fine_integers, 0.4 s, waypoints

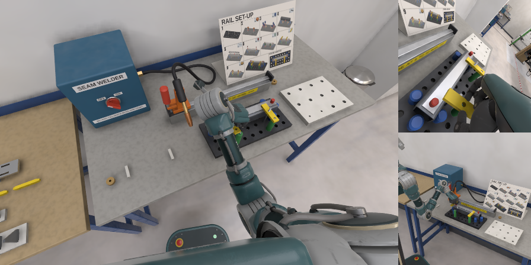R 468 -183 134, 0 -1 -100, 36 -93 1, 10, tips 18 29 107, 18 63 108, 6 45 63, -10 42 56, -22 42 51. Base. Head -9 59. Camera 119 -13 701, 50 -7 -86, -15 -99 0
46809,-18328,13400,30810,5696,27,996,1836,2906,10694,1779,6334,10842,642,4470,6275,-1049,4249,5586,-2211,4228,5073,0,0,0,-1501,10348

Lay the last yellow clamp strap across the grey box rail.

47961,-21027,12174,31031,3794,46,0,1911,4279,10005,2083,4802,9996,642,4472,6266,-1071,4272,5572,-2153,4184,5099,1,-11,0,-1499,10339
